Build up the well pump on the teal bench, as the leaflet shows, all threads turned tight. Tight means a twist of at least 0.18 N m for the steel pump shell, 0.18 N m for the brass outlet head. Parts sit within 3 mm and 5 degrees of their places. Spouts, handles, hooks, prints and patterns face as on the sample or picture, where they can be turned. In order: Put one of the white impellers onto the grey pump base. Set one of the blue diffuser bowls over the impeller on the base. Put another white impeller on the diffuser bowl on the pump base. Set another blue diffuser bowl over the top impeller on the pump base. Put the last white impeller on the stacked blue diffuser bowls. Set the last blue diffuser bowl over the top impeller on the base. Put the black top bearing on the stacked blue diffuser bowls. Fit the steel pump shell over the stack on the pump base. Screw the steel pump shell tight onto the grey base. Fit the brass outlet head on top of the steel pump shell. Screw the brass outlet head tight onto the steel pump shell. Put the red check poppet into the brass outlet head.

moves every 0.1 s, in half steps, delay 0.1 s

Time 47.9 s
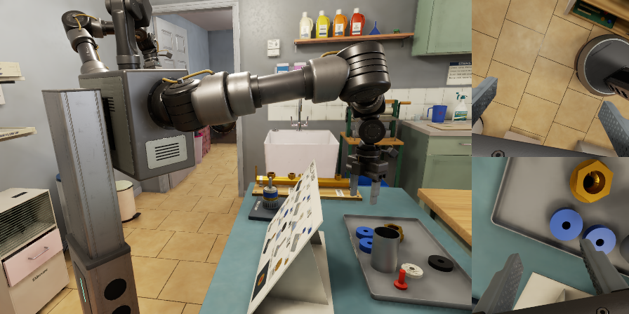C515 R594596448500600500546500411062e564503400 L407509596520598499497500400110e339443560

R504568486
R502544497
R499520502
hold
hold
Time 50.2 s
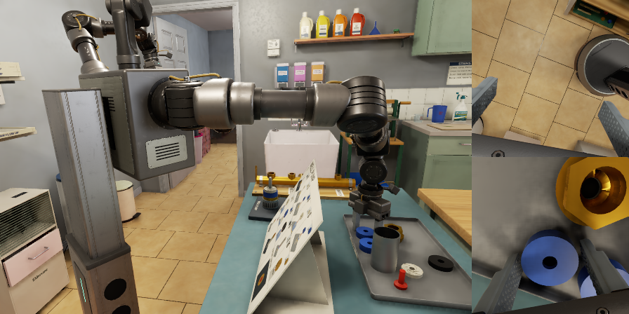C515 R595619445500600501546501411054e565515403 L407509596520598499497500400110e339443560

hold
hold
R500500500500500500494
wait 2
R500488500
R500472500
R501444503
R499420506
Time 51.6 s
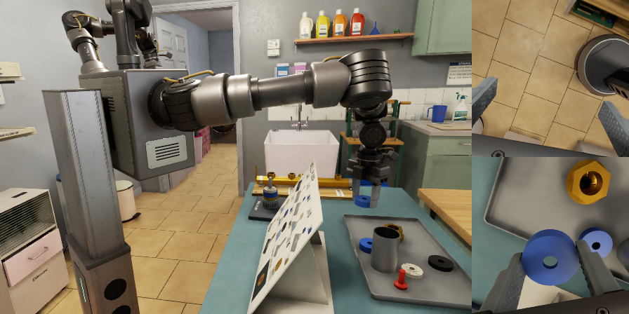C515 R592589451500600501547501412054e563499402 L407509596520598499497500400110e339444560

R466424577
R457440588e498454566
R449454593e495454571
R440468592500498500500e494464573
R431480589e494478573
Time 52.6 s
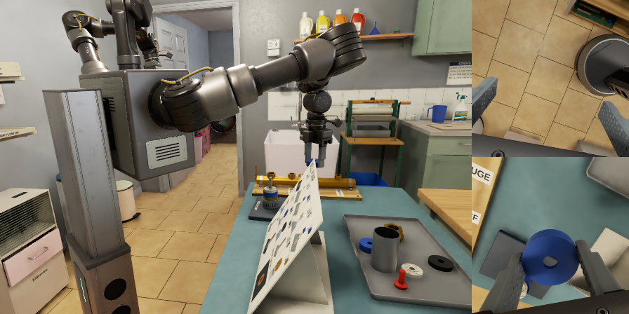C515 R559574489500600500547500412054e560484432 L407509596520598499497500400110e339443560

R389504529
R387510521
R390516516
R401528513e488510556
R422536509e489516549
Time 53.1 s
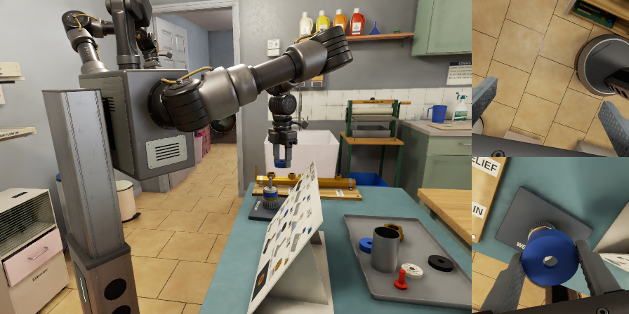C515 R533577495501600500548500412054e557485445 L407509596520598499497500400110e339443560

R456538504499500502500e497524533
R483534501e501522517
R498520499
hold
R501500498
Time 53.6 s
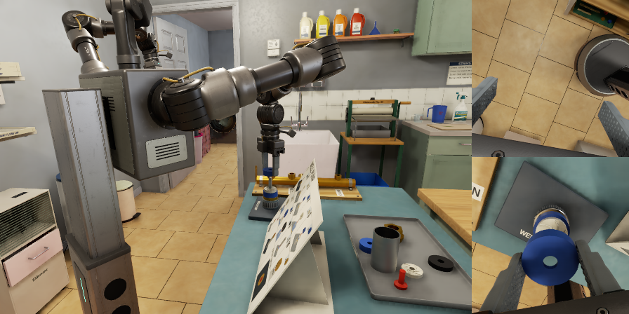C515 R527584496500600500548500412054e557488450 L407509596520598499497500400110e339443560

hold
hold
hold
hold
R501508498503500499500
R499514497
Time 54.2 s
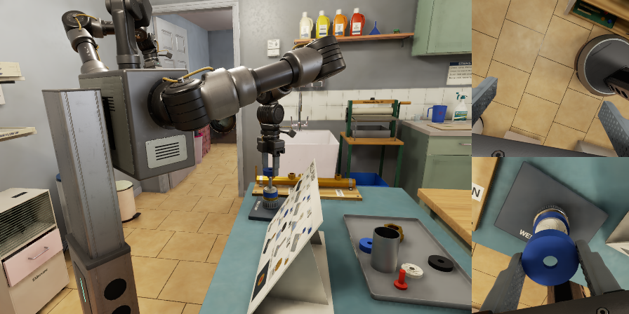C515 R527584496500600500548500412054e557489449 L407509596520598499497500400110e339443560

R499522497
R499526497
R500536500
R500544500
R500550500
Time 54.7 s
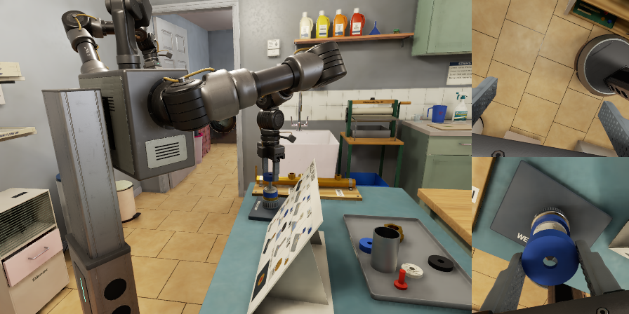C515 R527591495500600500548500412054e558495451 L407509596520598499497500400110e339443560

R500548500
R500538500
R500524500
hold
R500504500
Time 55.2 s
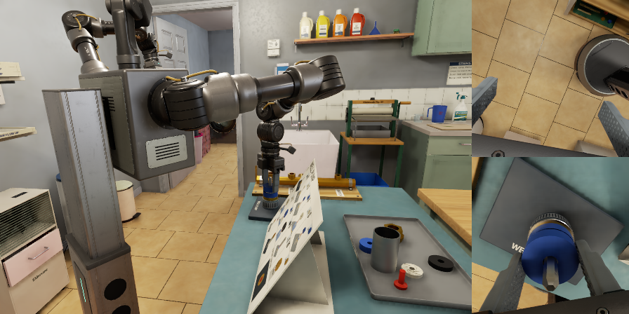C515 R527600495500600501548500412054e558501452 L407509596520598499497500400110e339443560

hold
hold
R500500500500500500513
hold
hold
hold
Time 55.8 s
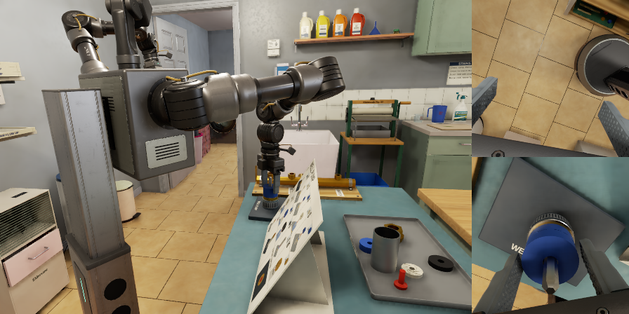C515 R527600495500600501548501412067e558501452 L407509596520598499497500400110e339443560

R501494498
R501482498
R505458499
R513434498e499446478
R536426494500510500500e502440462
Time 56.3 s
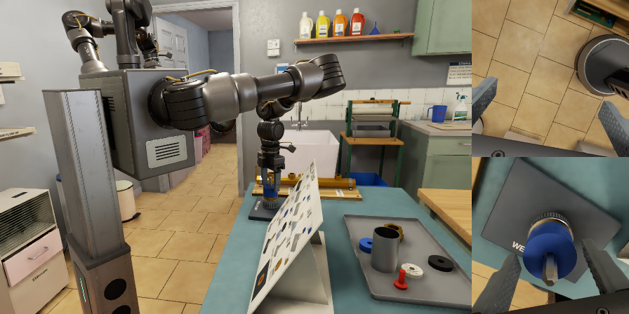C515 R528595495500600501548501412067e558496450 L407509596520598499497500400110e339443560

R570436488500526500500
R599454482500548500500
R615472480500566500500
R616482478500578500500
R610490475500584500500
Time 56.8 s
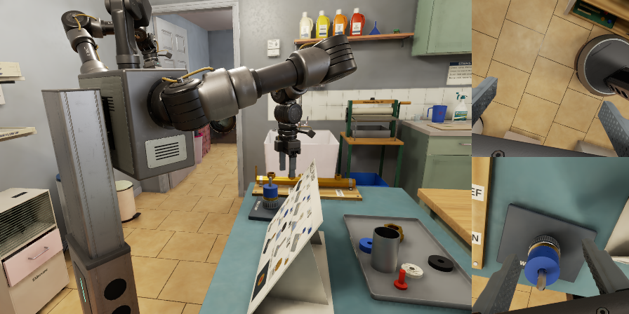C515 R548582492500600501515501401067e561490435 L407509596520598499497500400110e338443560

R604492471500584500497
R600496469498586499500e506508466
R595498466498586499495e505506473
R590500463500584500500
R584500457500582500500
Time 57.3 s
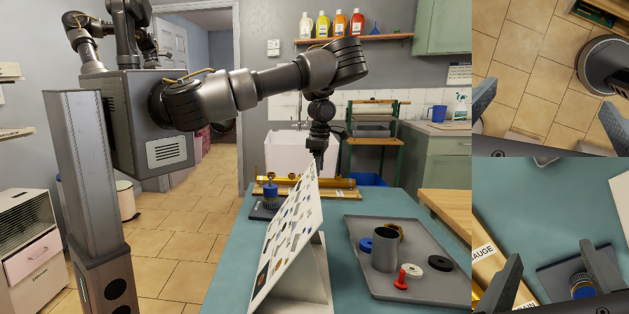C515 R572581484500600500445500416062e563493427 L407509596520598499497500400110e339443560

R581500450500584500500
R574500446499584497496e502504469
R569500439499584497500e502502466
R561498434500584500500
R555498428500584500500e501504456
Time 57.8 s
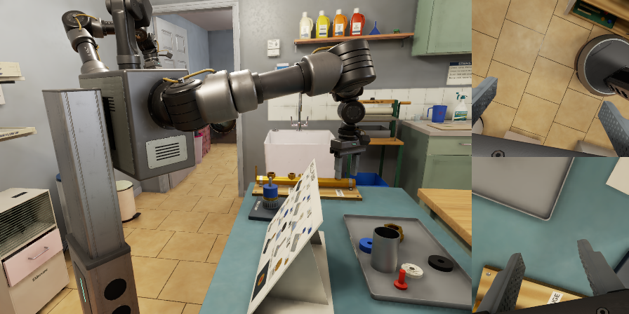C515 R591581471500600500404500473058e564495418 L407509596520598499497500400110e339443560

R547500421500584500497e500502453
R542500418500582500500e498504448
R533500413500584500500e497508442
R527500411498584499500
R520502407498584499500
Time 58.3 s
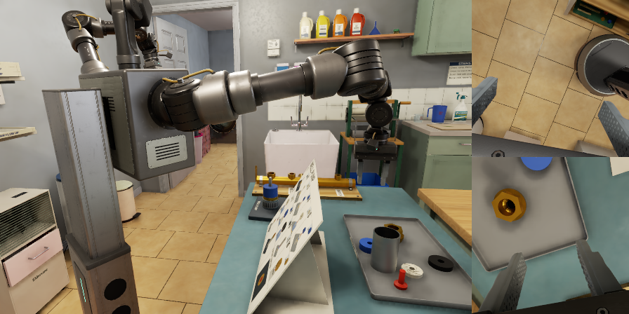C515 R602581451500600501410500544055e563497405 L407509596520598499496500400110e339444560

R515504404500584500500
R511510399500584500500
R510514394500584500500e483512427
R505524394500582500500e481512430
R502532392500582500500e478518428
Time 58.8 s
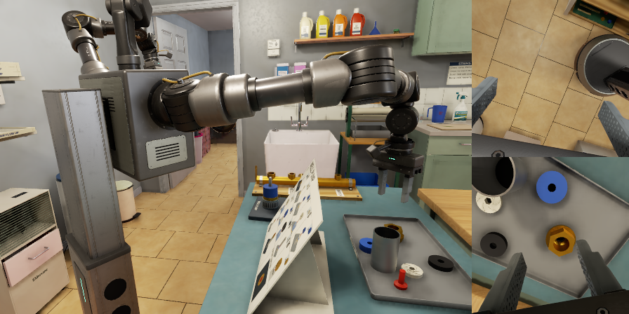C515 R606583427500600500461500592055e560501387 L407509596520598499497500400110e339443560

R500548395500574500500
R499564404500560500500
R499578423500540500500
R500586449
R499578474498506499500
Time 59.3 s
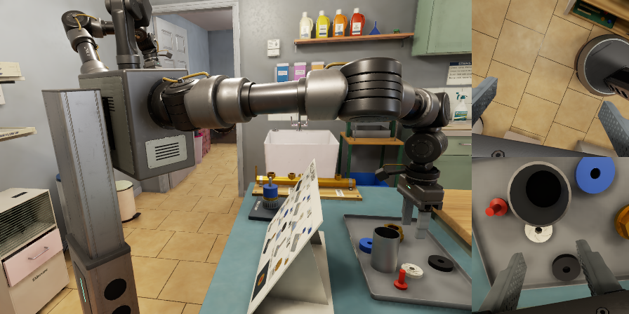C515 R605598404500600501511499599055e556509375 L407509596520598499497500400110e339443560

R501558491
R500532500
hold
R498502499
hold
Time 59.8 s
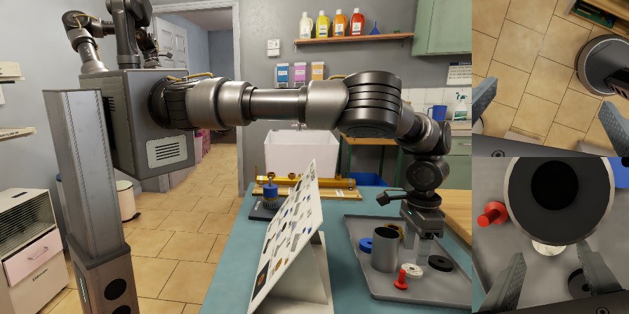C515 R606608402500600500512500599055e556512376 L407509596520598499497500400110e339443560

R500500500
hold
hold
R498498503
R499498506
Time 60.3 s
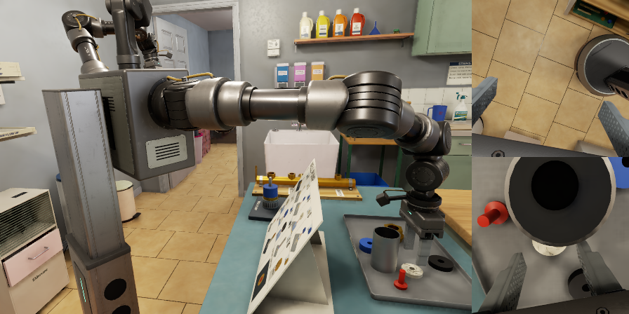C515 R606608402500600500512500599055e556512376 L407509596520598499497500400110e339443560

R499498506
hold
hold
hold
R498498496502500501500
